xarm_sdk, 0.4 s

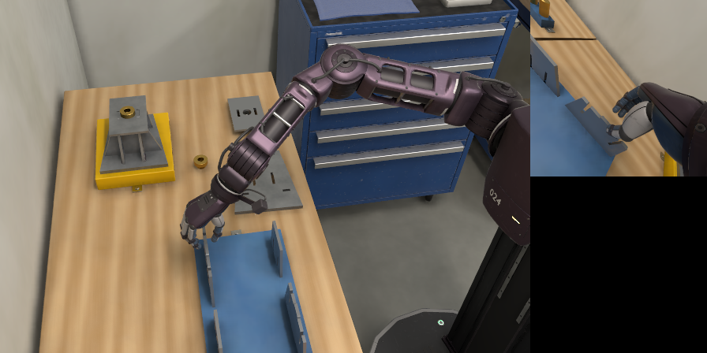R 662 -198 128, 0 0 -100, 100 3 0, 22, tips 13 22 104, 18 57 105, 3 57 105, -10 58 102, -23 59 92. Base. Camera 820 514 1041, -26 -65 -71, -94 35 2
arm.set_servo_cartesian([661.5, -198.3, 127.5, 179.9, 0.0, 91.7])
arm.set_gripper_position(231)
arm.move_thumb(12.9, 22.1, 104.4)
arm.move_index(17.6, 56.6, 105.3)
arm.move_middle(3.4, 56.5, 105.4)
arm.move_ring(-10.5, 57.5, 102.4)
arm.move_little(-23.1, 58.9, 91.9)
base.move(0.0, 0.0, 0.0)

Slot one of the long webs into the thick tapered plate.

arm.set_servo_cartesian([662.0, -198.6, 95.4, 180.0, 0.0, 91.7])
arm.set_gripper_position(122)
arm.move_thumb(12.8, 27.1, 104.4)
arm.move_index(17.6, 51.6, 105.3)
arm.move_middle(3.4, 50.5, 105.4)
arm.move_ring(-10.5, 51.5, 102.4)
arm.move_little(-23.1, 53.9, 91.9)
base.move(0.1, -0.1, 0.0)
